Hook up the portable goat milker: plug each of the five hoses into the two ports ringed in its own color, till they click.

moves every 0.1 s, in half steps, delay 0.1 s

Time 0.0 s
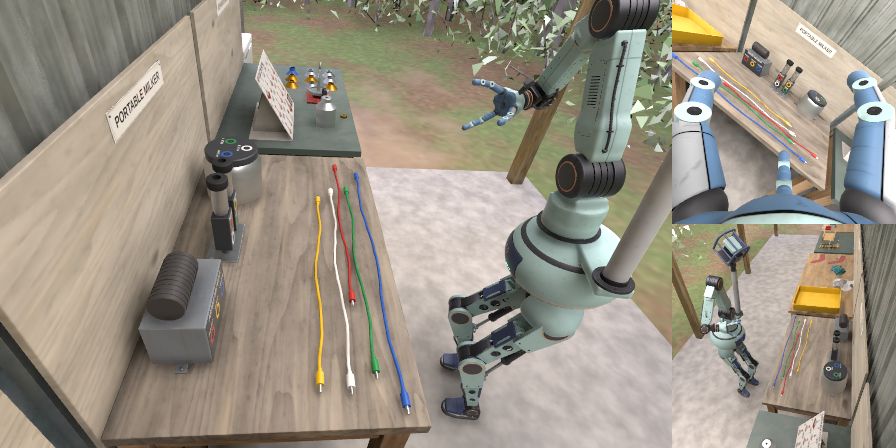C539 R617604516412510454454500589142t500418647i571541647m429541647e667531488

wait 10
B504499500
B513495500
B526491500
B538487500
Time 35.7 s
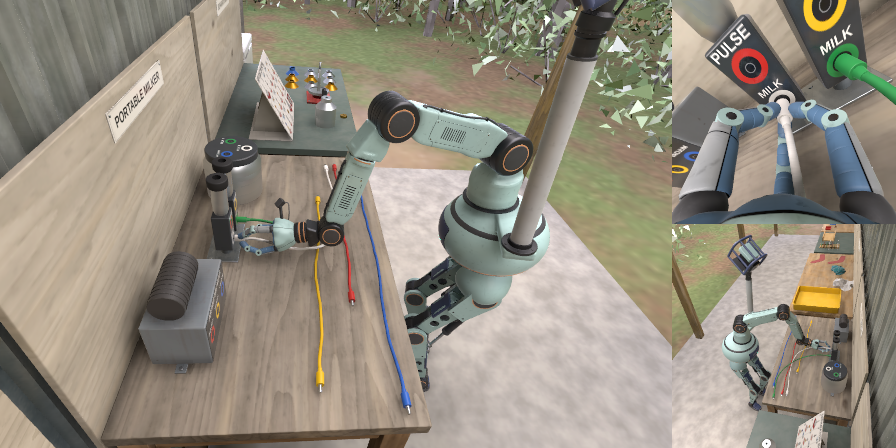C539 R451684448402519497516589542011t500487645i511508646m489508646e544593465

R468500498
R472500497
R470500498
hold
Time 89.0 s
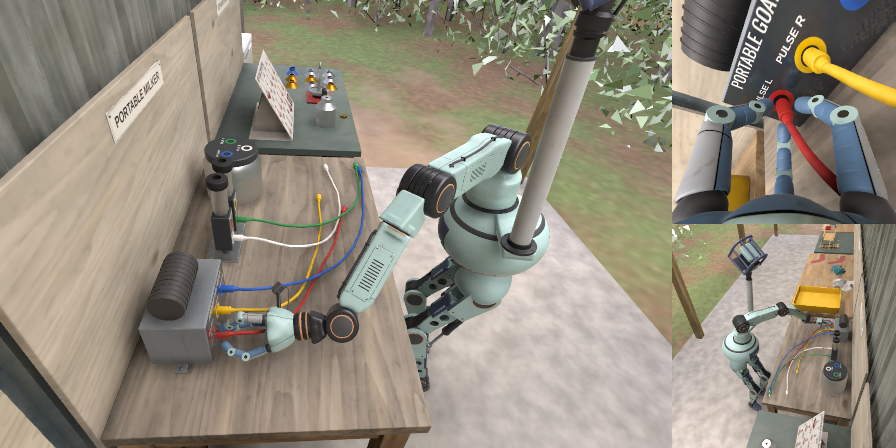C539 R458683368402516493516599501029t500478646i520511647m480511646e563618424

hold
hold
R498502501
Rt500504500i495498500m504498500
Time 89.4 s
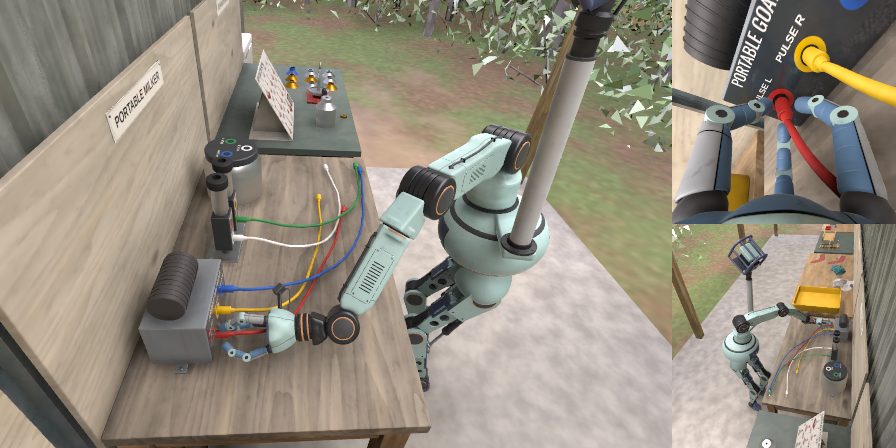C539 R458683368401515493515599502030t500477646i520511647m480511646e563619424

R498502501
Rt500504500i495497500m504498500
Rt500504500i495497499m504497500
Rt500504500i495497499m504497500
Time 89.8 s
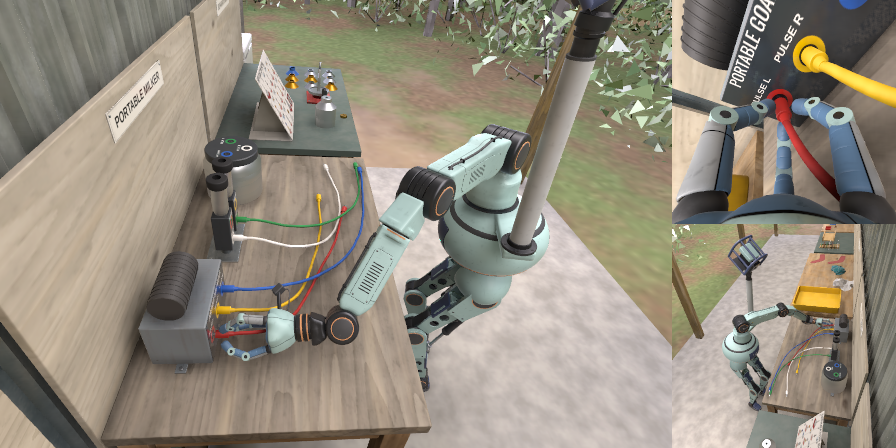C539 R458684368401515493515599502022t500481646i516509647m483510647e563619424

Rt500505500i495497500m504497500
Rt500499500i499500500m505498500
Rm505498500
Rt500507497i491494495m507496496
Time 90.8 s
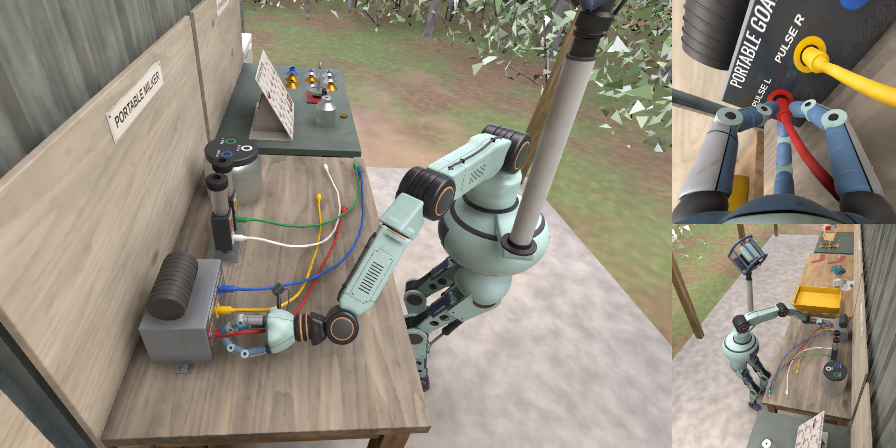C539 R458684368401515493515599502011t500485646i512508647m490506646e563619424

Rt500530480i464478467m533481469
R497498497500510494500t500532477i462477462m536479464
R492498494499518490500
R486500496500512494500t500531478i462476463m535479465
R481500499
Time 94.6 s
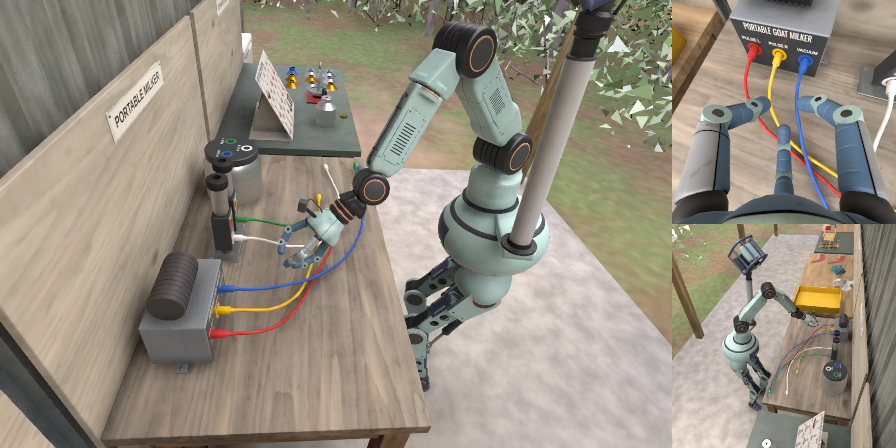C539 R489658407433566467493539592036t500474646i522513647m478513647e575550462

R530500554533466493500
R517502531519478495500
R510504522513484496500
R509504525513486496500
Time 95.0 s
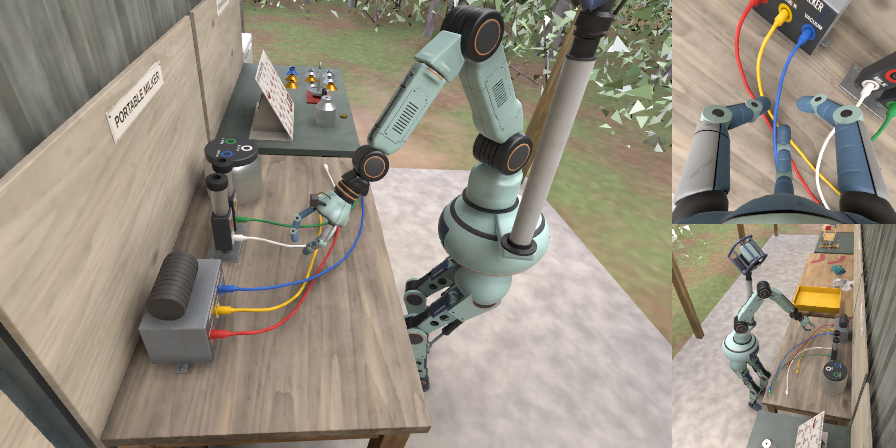C539 R496658419445577468470517594036t500474646i522513647m478513647e578545469

R511504524513486496500
R509502516510490497500
R504500507
R501500502
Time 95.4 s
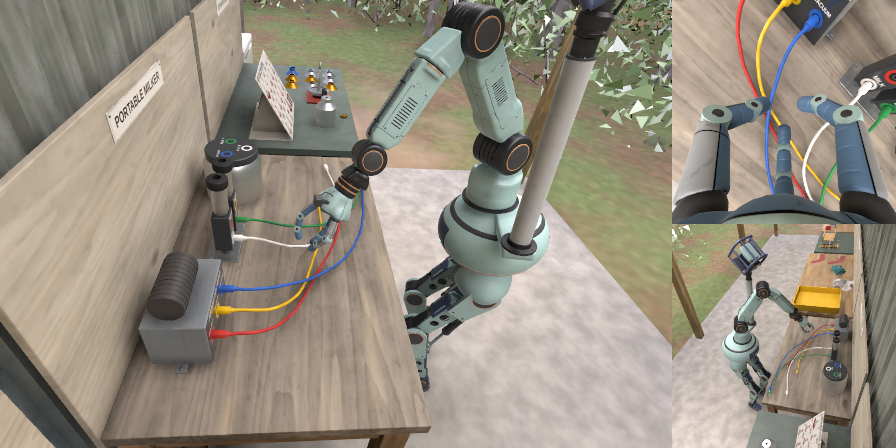C539 R499659423450581470461510591036t500474646i522513647m478513647e579544472

hold
hold
R500500500500500500500
R502500501502498499500
R509502510508488498500
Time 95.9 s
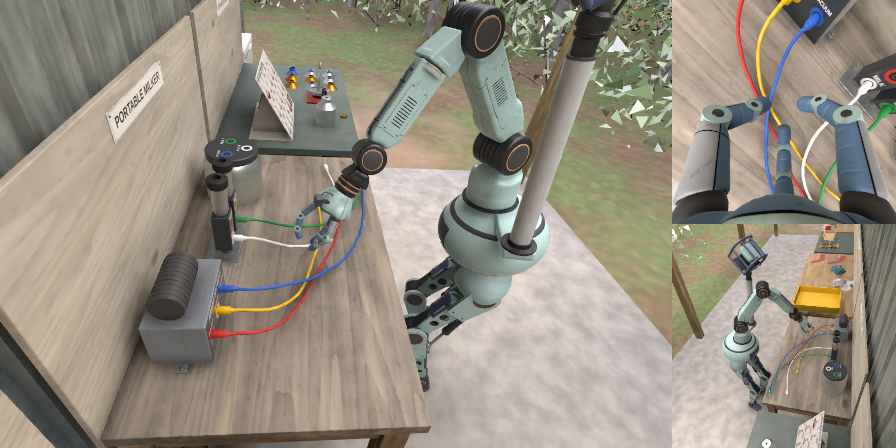C539 R499659423450581470461510591036t500474646i522513647m478513647e579544472

R518506526519474495500
R524508543527466493500
R525506547529468492500
R518504536521478494500
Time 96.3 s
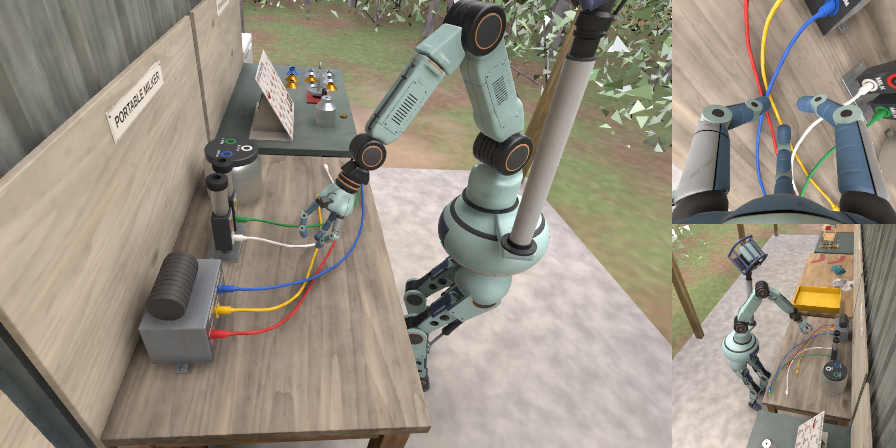C539 R502660429457586472446500584036t500474646i522513647m478513647e580542474

R507502519510490497500
hold
hold
R509506516512486497500
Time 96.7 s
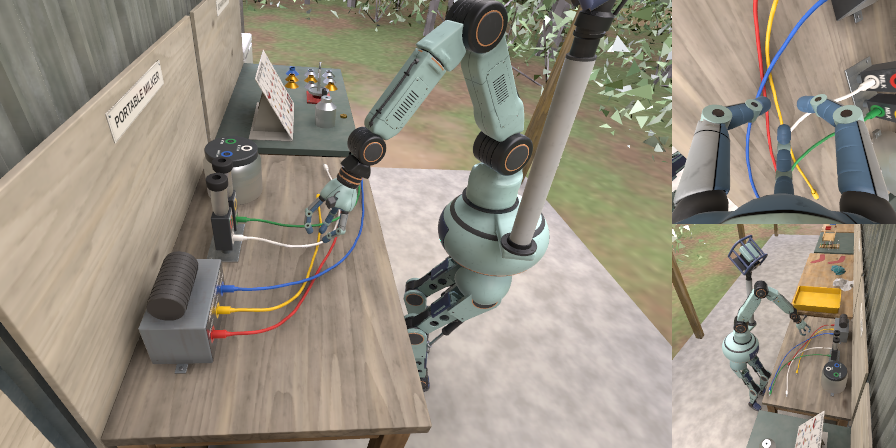C539 R505661434462590477437494578036t500474646i522513647m478513647e581542475

R519512532523472492500
R523514539528466490500
R524518543530464488500
R524526543529464486500
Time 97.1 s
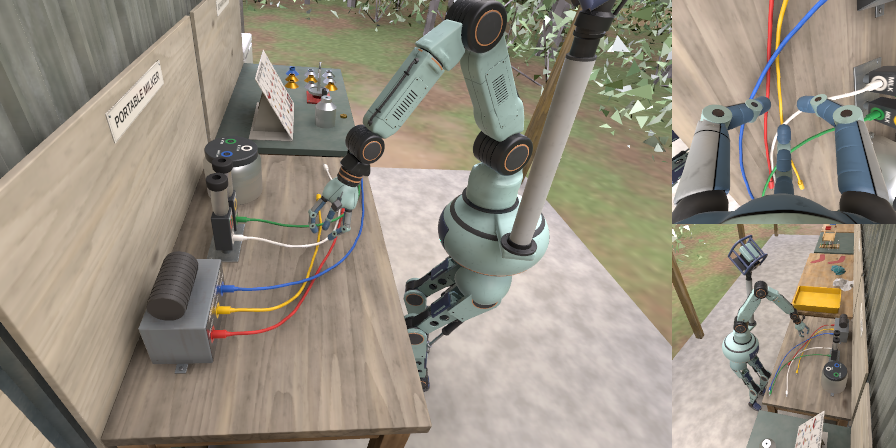C539 R508663440469594484425487565036t500474646i522513647m478513647e581542476

R521534538529464484500
R515548531526466482500
R511560524524474481500
R504558515515484487500
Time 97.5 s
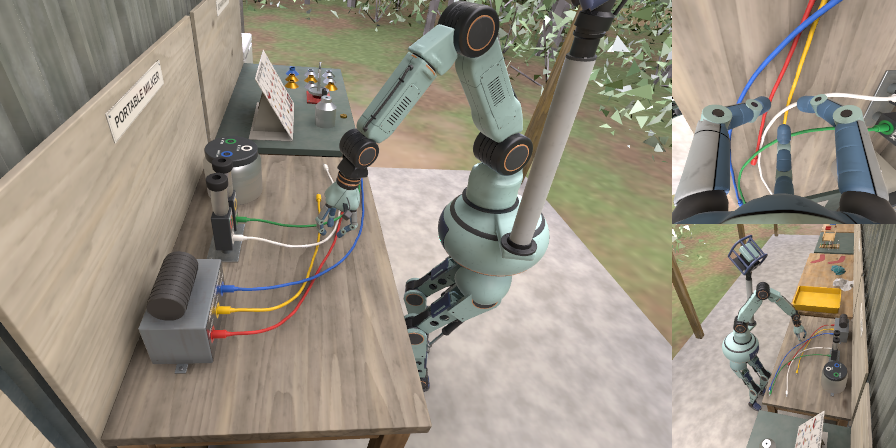C539 R513671449483598498409485539036t500474646i522513647m478513647e576545475

R500548506507492494500
R501528502
R500512500
hold
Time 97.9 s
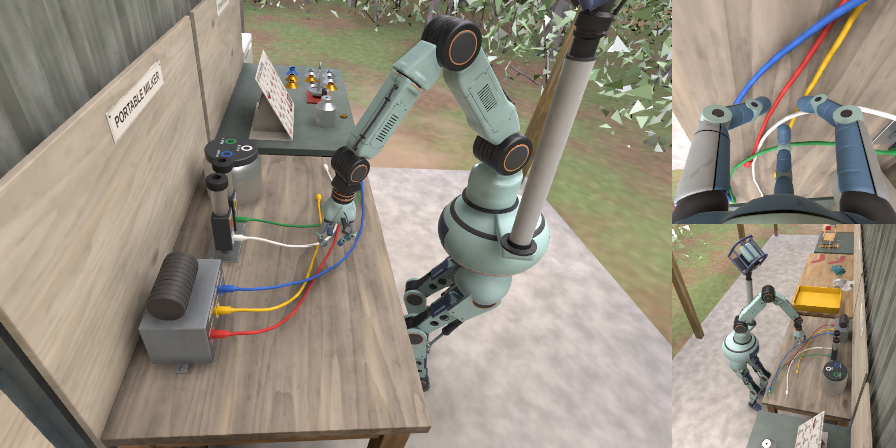C539 R514681451489599504405488531036t500474646i522513647m478513647e569551472

hold
R500500500
hold
R500502500
R497514503498502494500
R492528508495504489500
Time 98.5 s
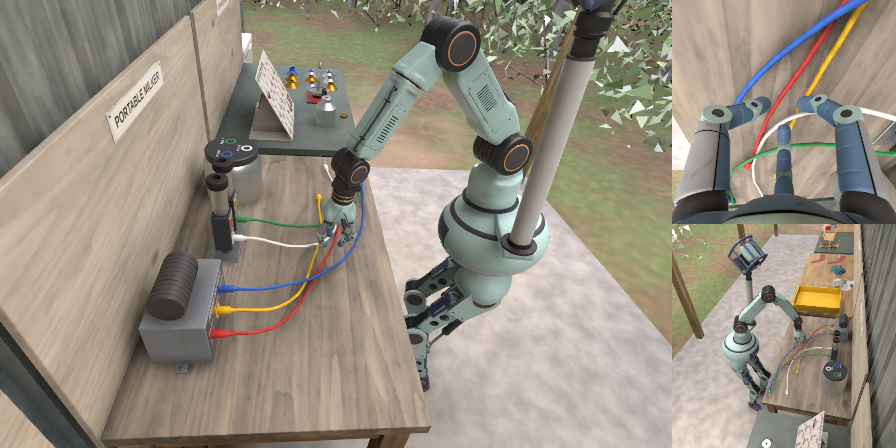C539 R514682451489599504406489531036t500474646i522513647m478513647e569552472

R491534511494506485500
R491534511496504485500
R495534505
R499534502
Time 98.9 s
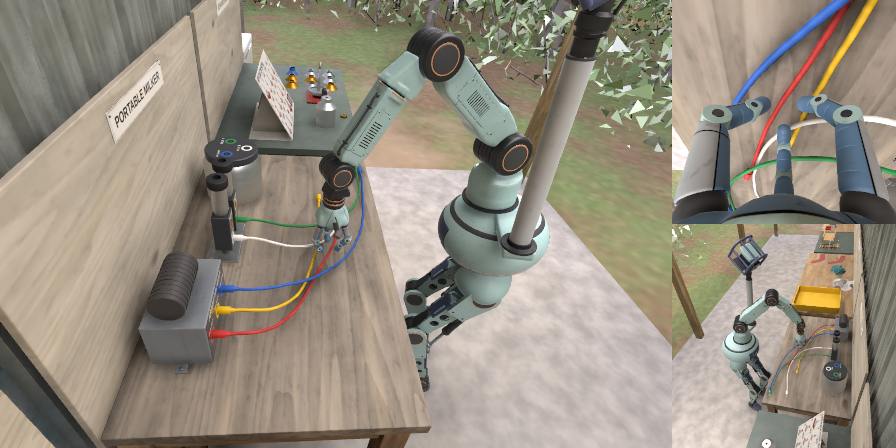C539 R512689453500600501406500534036t500474646i522513647m478513647e562558472

R500528500
R500520500
R500512500
R500504500
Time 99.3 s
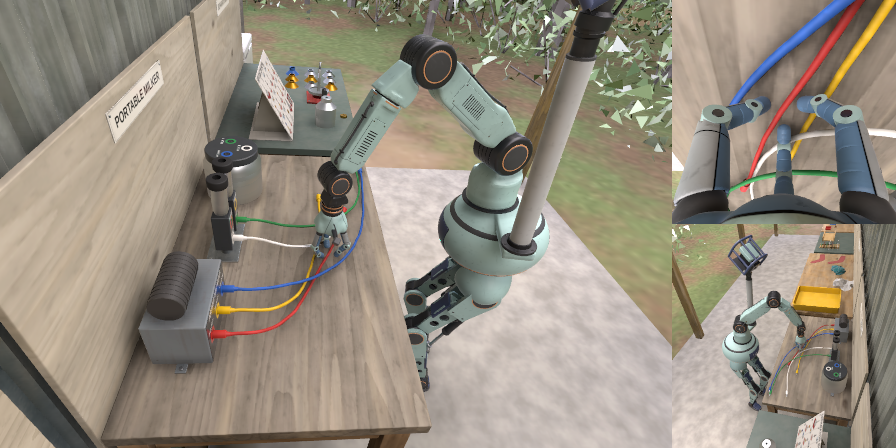C539 R512695453500600501406500534035t500474646i522513646m478513647e559562472

hold
hold
R500504500i500501500
R500506500t500505500i496498500m504498500
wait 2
Rt500505500i496498500m504497500
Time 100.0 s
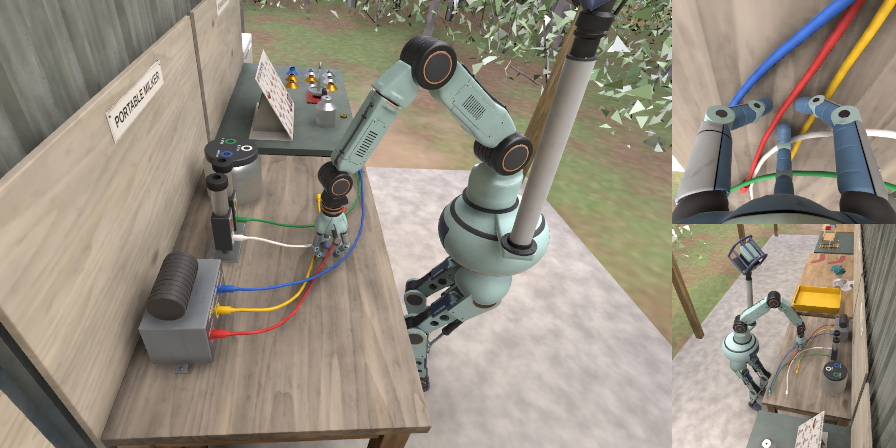C539 R512695453500600501406500534029t500478646i520511646m480512647e559562472

Rt500505500i496498500m504497500
Ri496498500m504497500
Rt500505500i496498500m504498500
Rt500505500i496498500m504498500
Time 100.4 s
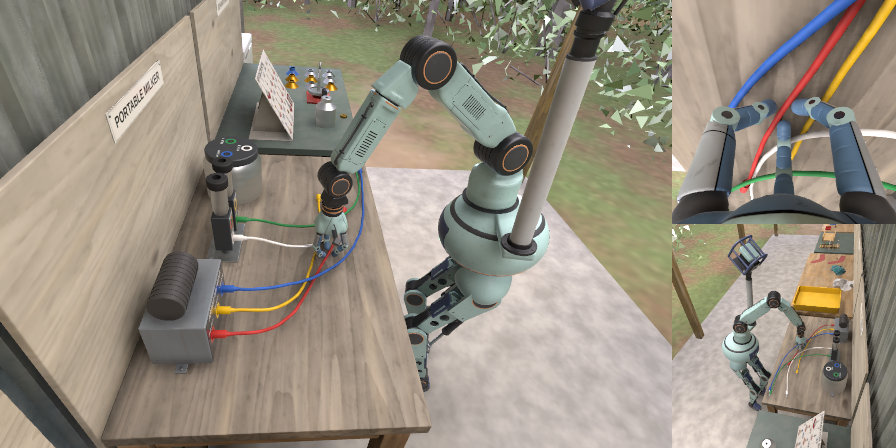C539 R512695453500600501406500534021t500482647i516509646m484509647e559562472

Rt500505500i496498500m504498500
Rt500505500i496498500m504497500
Rt500505500i496498500m504497500
Rt500505500i496498500m505497500
Rt500506500i495497500m505497500
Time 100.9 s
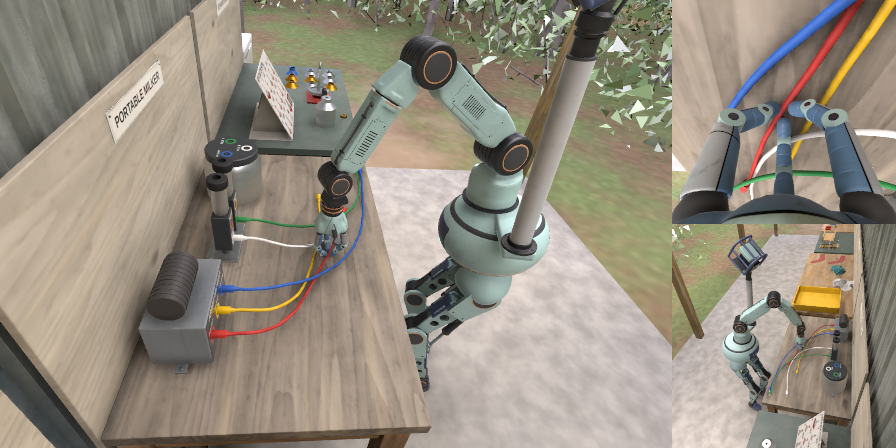C539 R512695453500600501406500534012t500487647i512507647m487507647e559562472

Rt500507499i494496499m506496499
Rt500503499i493496499m507496499
Rt500507497i494496497m507496497
Rt500512494i487493493m513493493
Rt500518491i481490488m519490488
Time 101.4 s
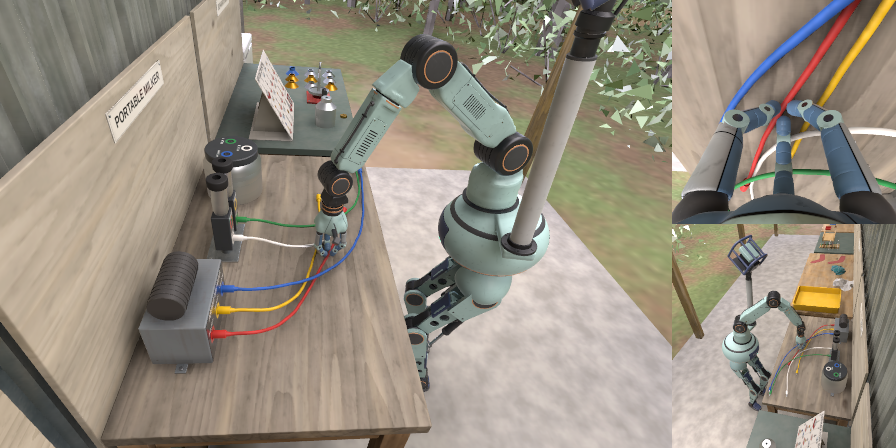C539 R512694453500600501406500534010t500487649i511506649m488506649e559562472

Rt500519490i480489487m521488486
R500500500m520488487
R498490501m515489489
R498476501
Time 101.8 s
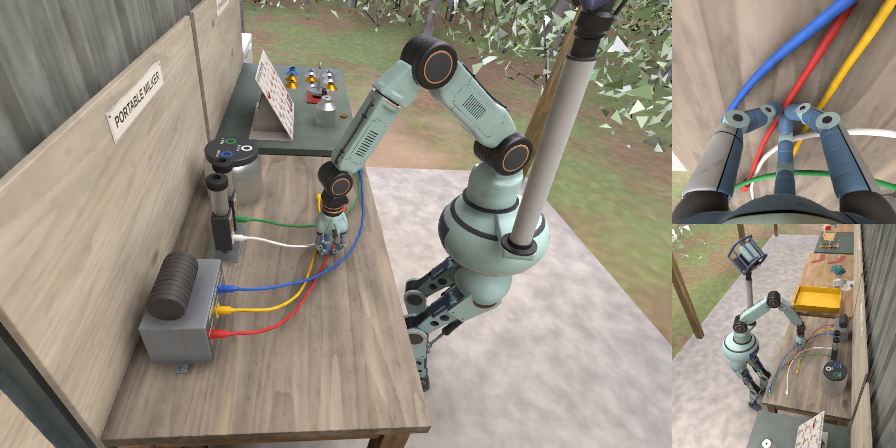C539 R512695453500600501406500534002t500489648i506506646m495506645e559562472

R500466500
R502476499
hold
hold
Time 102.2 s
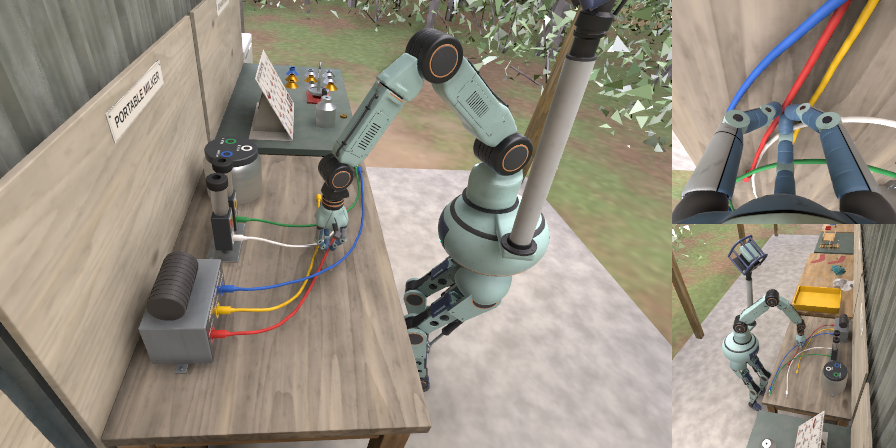C539 R512689453500600501406499534002t500489648i506506646m495506645e562558472

hold
R501480496
R501462489500496500500
R505454474500494500500
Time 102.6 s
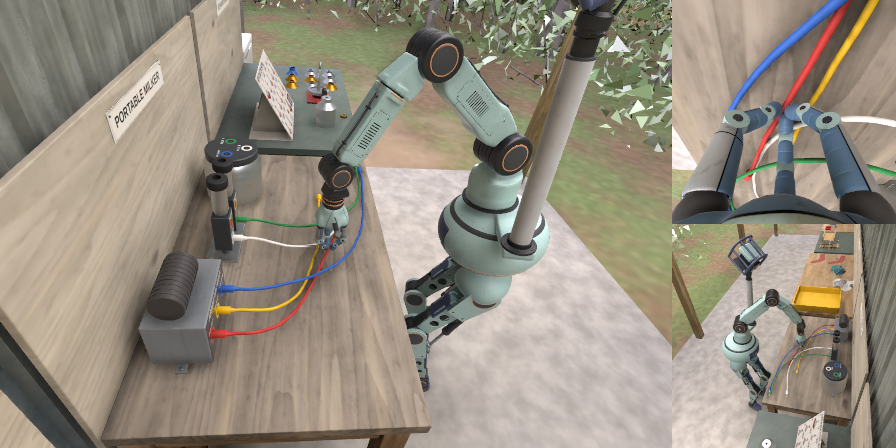C539 R512688453500600501406500534002t500489648i506506646m495506645e563558473

R509458456499492498500
R509460442500492500500
R512460430500492500500
R513460422500490500500
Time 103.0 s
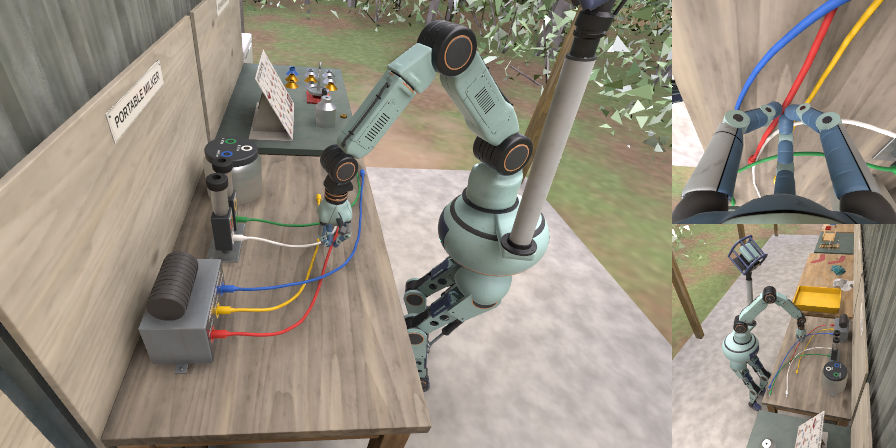C539 R514678444500600501404500529002t500489648i506506646m495506645e568553470

R510458418498488499500
R498448424498488499500
R479438439500490500500
R455438488500488500500
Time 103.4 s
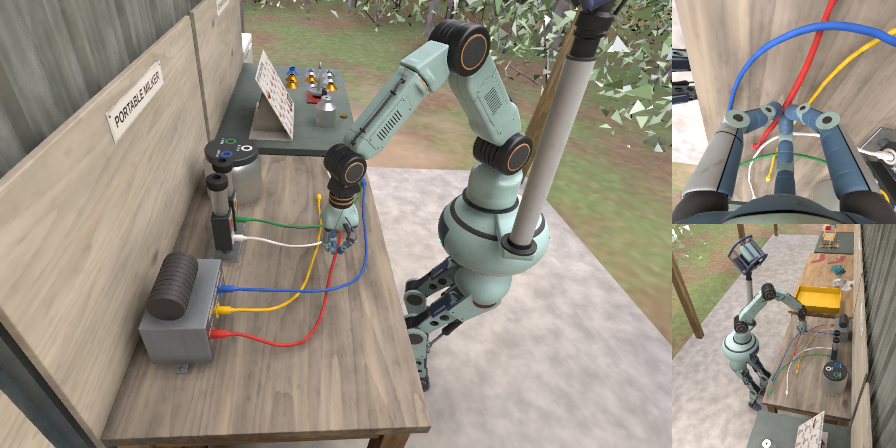C539 R515668427500600500402500521002t500489648i506506646m495506645e572551464

R435446537498488501500
R431466573498488499500
R433484589500488500500
R439500594500488500500
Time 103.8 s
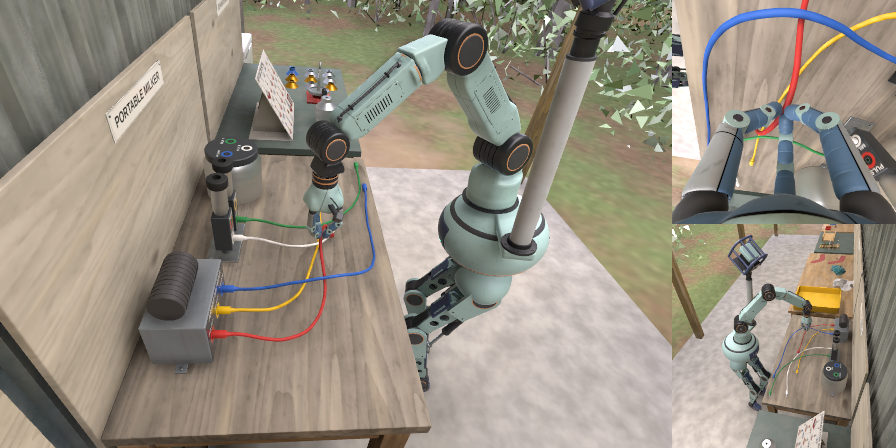C539 R504657432500600500401500512002t500489648i506506646m495506645e570552467

R445510594500490500500
R451522593
R455534585
R466556563
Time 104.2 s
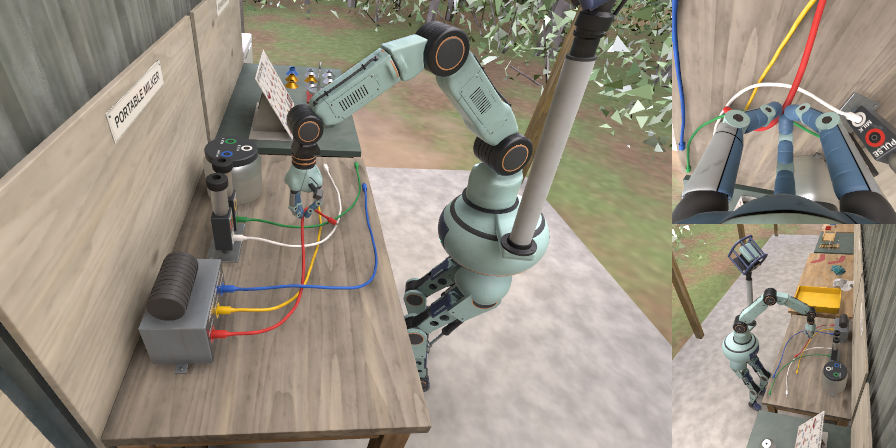C539 R492658450501600500400501505002t500489648i506506646m495506645e564556475

R480574539
R492582515
R501580498
R505576488
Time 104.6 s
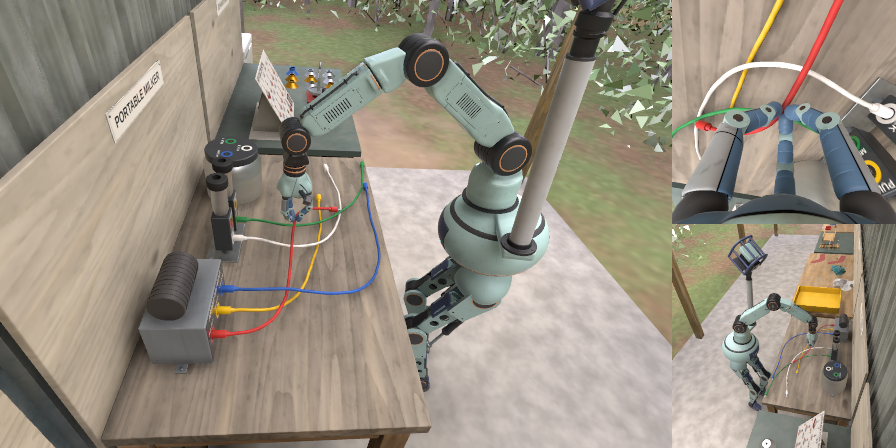C539 R486674461501600500400501505002t500489648i506506646m495505645e556564478

R503568489
R502556491
R502546491
R503526495
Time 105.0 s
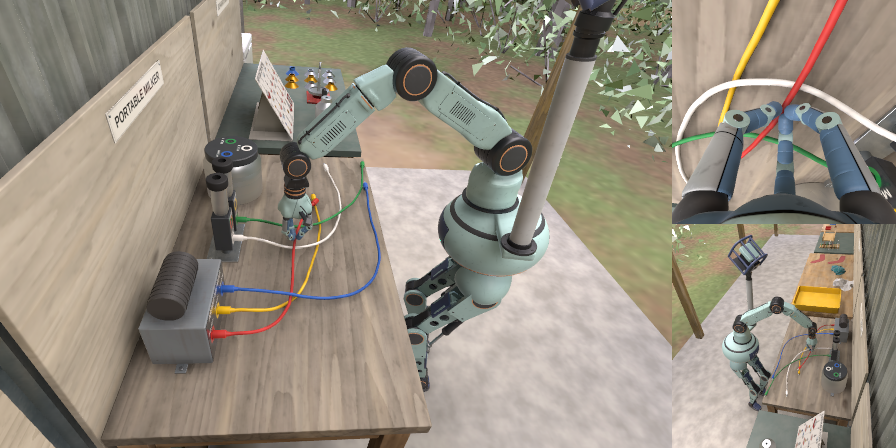C539 R486688459500600500400500505002t500489648i506506646m495505645e551571476

R501508498
hold
hold
R500502500i486489490m513490491
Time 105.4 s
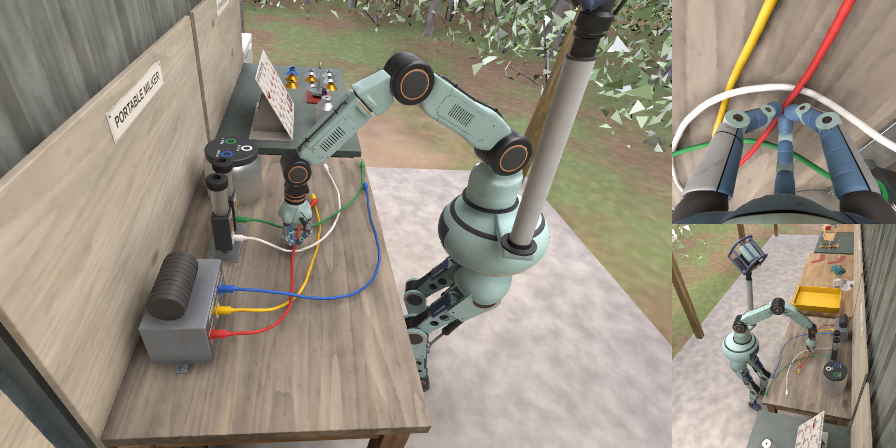C539 R486692459500600500400500506002t500489648i506506646m495505645e550573475

Rt500511493i492493493m507493494
Rt500499497i503500498m495500499
Rt500491498i512504500m487505501
Rt500490499i513505501m485506502
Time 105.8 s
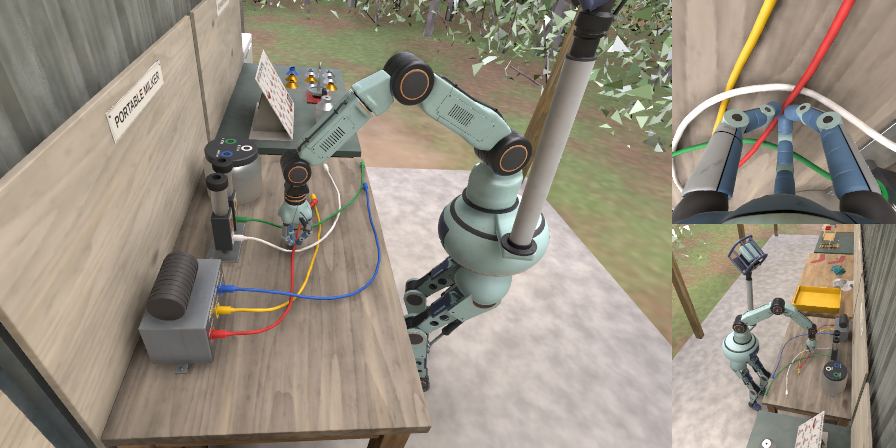C539 R486692459500600500400500505003t500488647i506506645m495505645e550573475

Ri514506503m486507503
Rm494503501
Rm499501500
Rt500501500
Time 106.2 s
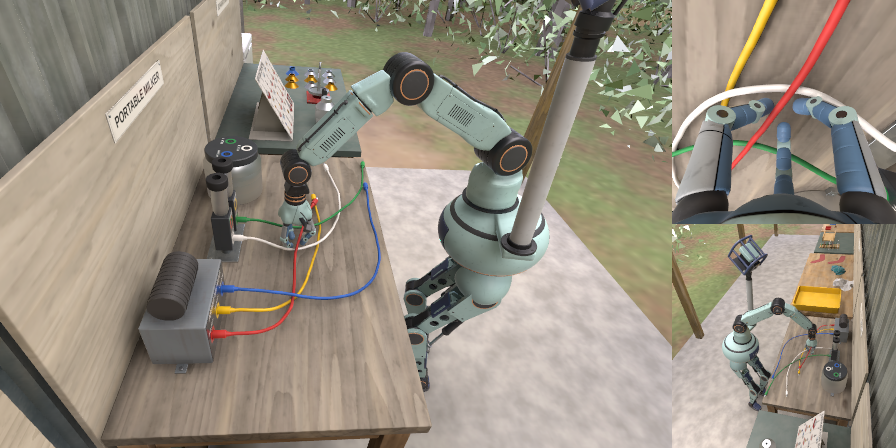C539 R486692459500600500400500505027t500478646i518510646m481511647e550573475

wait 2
R500498500
R500496500t500504500i497499500m504498500
Ri496498500
Rt500505500i495498500m504498500
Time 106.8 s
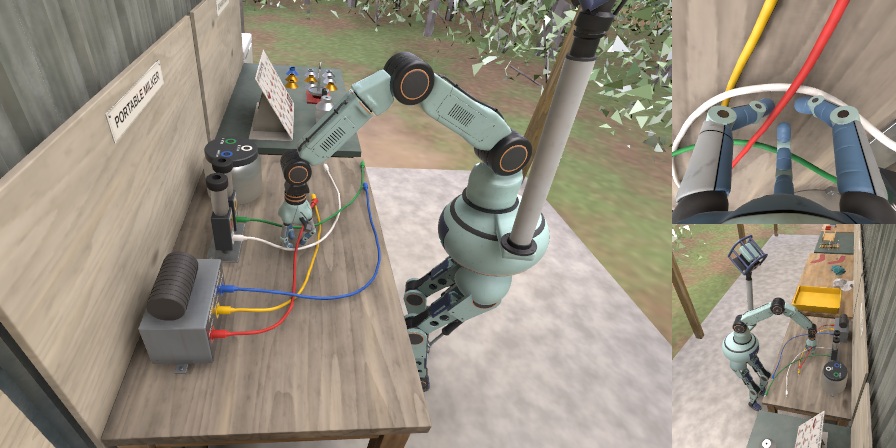C539 R486691459500600500400500505027t500479646i520511647m481511646e550573475

Rt500505500i495497500m504497500
Rt500505500i495497500m504497500
Rt500505500i495497500m504497500
Rt500505500i495497500m505498500
